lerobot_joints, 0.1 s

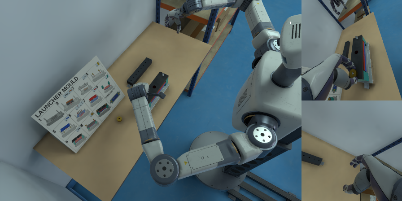R joints 106 66 -96 108 65 -81 67, 569 -360 242, 0 0 -100, 91 -42 0, 67, tips 15 6 124, 24 88 125, 7 88 125, -10 40 66, -21 39 60. L joints 83 41 -84 95 98 -57 -23, 562 87 140, 0 0 -100, -31 95 0, 21, tips 15 -29 124, 24 -64 125, 6 -65 125, -10 -43 56, -22 -41 51. Torso joints 661. Base. Camera 324 591 1045, 19 -48 -86, -93 -37 0
{"right_j1.pos": 105.7, "right_j2.pos": 66.4, "right_j3.pos": -96.0, "right_j4.pos": 108.3, "right_j5.pos": 64.6, "right_j6.pos": -81.2, "right_j7.pos": 67.5, "right_grip.pos": 70, "right_thumb_x.pos": 15.0, "right_thumb_y.pos": 5.9, "right_thumb_z.pos": 124.4, "right_index_x.pos": 24.1, "right_index_y.pos": 87.7, "right_index_z.pos": 125.2, "right_middle_x.pos": 6.5, "right_middle_y.pos": 87.7, "right_middle_z.pos": 125.5, "right_ring_x.pos": -9.6, "right_ring_y.pos": 40.2, "right_ring_z.pos": 65.8, "right_little_x.pos": -20.9, "right_little_y.pos": 38.7, "right_little_z.pos": 59.7, "left_j1.pos": 82.7, "left_j2.pos": 41.2, "left_j3.pos": -84.1, "left_j4.pos": 94.9, "left_j5.pos": 97.7, "left_j6.pos": -56.9, "left_j7.pos": -22.5, "left_grip.pos": 22, "left_thumb_x.pos": 15.5, "left_thumb_y.pos": -28.8, "left_thumb_z.pos": 124.2, "left_index_x.pos": 24.4, "left_index_y.pos": -64.4, "left_index_z.pos": 125.5, "left_middle_x.pos": 6.2, "left_middle_y.pos": -65.1, "left_middle_z.pos": 124.8, "left_ring_x.pos": -10.0, "left_ring_y.pos": -42.5, "left_ring_z.pos": 55.9, "left_little_x.pos": -21.6, "left_little_y.pos": -41.4, "left_little_z.pos": 51.0, "t1.pos": 661.1, "forward.pos": 0.0, "left.pos": 0.0, "turn_left.pos": 0.0}

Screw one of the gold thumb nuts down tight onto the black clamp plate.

{"right_j1.pos": 105.7, "right_j2.pos": 66.5, "right_j3.pos": -96.0, "right_j4.pos": 108.3, "right_j5.pos": 64.6, "right_j6.pos": -81.2, "right_j7.pos": 67.4, "right_grip.pos": 69, "right_thumb_x.pos": 15.0, "right_thumb_y.pos": 6.0, "right_thumb_z.pos": 124.4, "right_index_x.pos": 24.1, "right_index_y.pos": 87.8, "right_index_z.pos": 125.1, "right_middle_x.pos": 6.5, "right_middle_y.pos": 87.7, "right_middle_z.pos": 125.5, "right_ring_x.pos": -9.7, "right_ring_y.pos": 40.2, "right_ring_z.pos": 65.7, "right_little_x.pos": -20.6, "right_little_y.pos": 38.7, "right_little_z.pos": 59.8, "left_j1.pos": 81.3, "left_j2.pos": 39.0, "left_j3.pos": -81.8, "left_j4.pos": 89.9, "left_j5.pos": 104.3, "left_j6.pos": -62.1, "left_j7.pos": -37.0, "left_grip.pos": 6, "left_thumb_x.pos": 17.1, "left_thumb_y.pos": -48.2, "left_thumb_z.pos": 117.9, "left_index_x.pos": 22.5, "left_index_y.pos": -54.2, "left_index_z.pos": 122.4, "left_middle_x.pos": 6.1, "left_middle_y.pos": -56.9, "left_middle_z.pos": 121.7, "left_ring_x.pos": -10.4, "left_ring_y.pos": -42.1, "left_ring_z.pos": 56.3, "left_little_x.pos": -20.9, "left_little_y.pos": -40.5, "left_little_z.pos": 51.9, "t1.pos": 661.2, "forward.pos": 0.1, "left.pos": 0.0, "turn_left.pos": 0.0}
